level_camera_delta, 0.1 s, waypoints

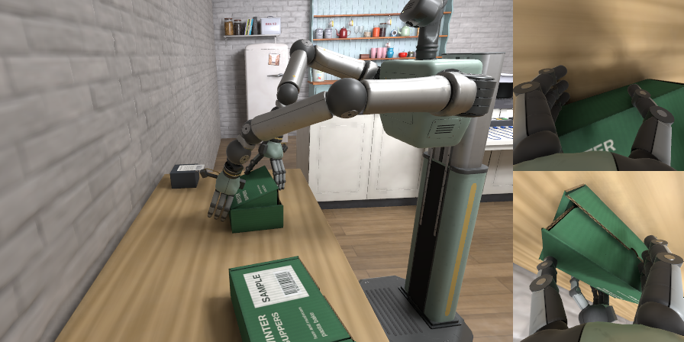R 12 426 1111, -27 96 -6, 78 19 -60, 126, tips 0 -76 145, 23 73 146, 0 74 147, -23 73 147. L -139 482 1015, -33 89 30, 12 -28 95, 92, tips 0 56 145, 23 -54 147, 0 -54 146, -23 -54 147. Base. Camera 541, -1 34 94, 100 3 0

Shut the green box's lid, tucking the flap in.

R500501499500501497492t500507503i500501500m500500500r500497501 L500501500500499500499t500499500i500500500m500500501r500501500 B500500500
